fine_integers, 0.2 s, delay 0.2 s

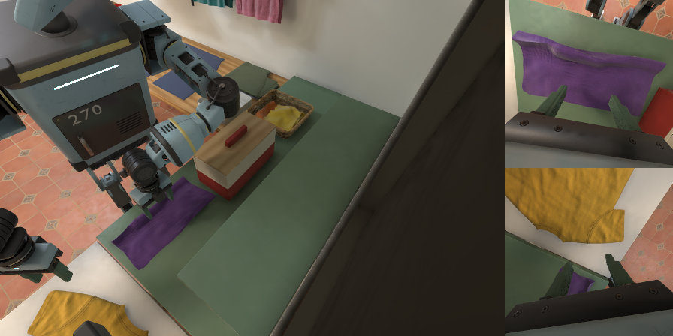R 416 -331 182, 7 -5 -100, -67 -74 -1, 61. L 359 -32 89, -1 -1 -100, -14 99 -1, 78. Base. Camera 872 -122 817, -44 45 -78, 70 71 1
41553,-33128,18218,29075,-11188,1244,6052,35921,-3232,8896,2235,-31249,124,7811,0,0,0

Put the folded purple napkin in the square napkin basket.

41566,-33114,18228,29085,-11200,1246,6052,36287,-3022,4662,2241,-31336,128,7811,5,-7,-3
